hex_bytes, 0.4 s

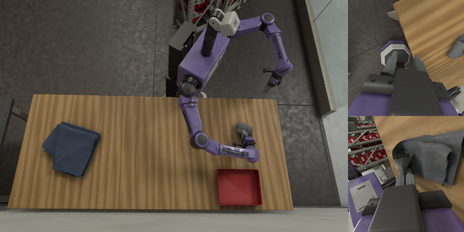R 511 1432 386, 2 57 82, -2 82 -57, 7. L 689 1395 687, -18 94 -29, -50 -34 -79, 45. Base. Camera 2274, 3 94 33, 100 -4 0

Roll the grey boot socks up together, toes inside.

87E7F58297FF70C75CF49800800800800800800845800800800
